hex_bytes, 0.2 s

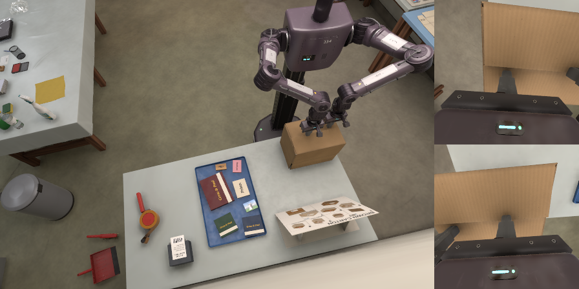R 383 1236 665, 0 100 0, -98 0 -21, 0. L 510 1244 714, 0 100 0, -98 0 -20, 0. Base. Camera 1492, -9 89 45, 99 10 0

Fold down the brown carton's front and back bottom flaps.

8027FC849800800800FFE7FF8007F1800800800FFF800800800
